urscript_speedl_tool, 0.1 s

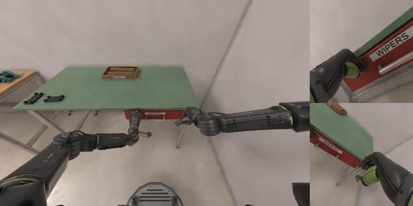R 177 484 348, 0 98 21, 1 -21 98, 28, tips 15 25 124, 21 68 126, 4 68 125, -13 69 122, -28 71 109. L -121 633 493, -1 67 74, -1 74 -67, 0, tips 15 -41 124, 22 -51 126, 4 -49 124, -12 -51 122, -28 -53 109. Base. Head 0 45. Camera 1419, 0 71 71, 100 0 0

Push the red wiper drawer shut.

speedl(in_tool([0.000, 0.000, 0.000, 0.00, 0.00, 0.00]), a=5) # right
rq_move(180) # right
set_thumb([0.000, 0.000, 0.000]) # right
set_index([0.000, 0.000, 0.000]) # right
set_middle([0.000, 0.000, 0.000]) # right
set_ring([0.000, 0.000, 0.000]) # right
set_little([0.000, 0.000, 0.000]) # right
speedl(in_tool([-0.001, -0.004, 0.020, 0.00, 0.00, 0.00]), a=5) # left
rq_move(254) # left
set_thumb([0.000, 0.000, 0.000]) # left
set_index([0.000, 0.000, 0.000]) # left
set_middle([0.000, 0.000, 0.000]) # left
set_ring([0.000, 0.000, 0.000]) # left
set_little([0.000, 0.000, 0.000]) # left
set_base([0.000, 0.000, 0.00])
set_head([0.00, 0.00])
